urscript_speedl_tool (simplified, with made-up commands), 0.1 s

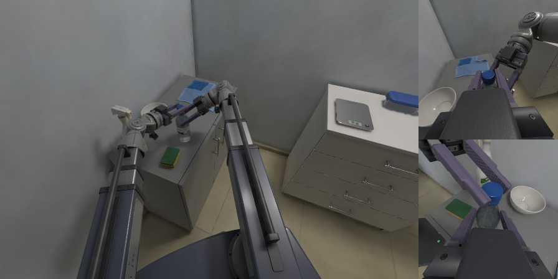R -128 591 622, -81 56 -16, -20 0 98, 56. L -127 519 622, 52 26 81, 84 0 -54, 30. Camera 733, 0 77 64, 100 0 0

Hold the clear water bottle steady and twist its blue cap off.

right: speedl(in_tool([0.000, 0.000, 0.000, 0.00, 0.00, 0.00]), a=5)
right: rq_move(93)
left: speedl(in_tool([0.000, 0.000, -0.004, 0.69, 0.00, -0.18]), a=5)
left: rq_move(255)
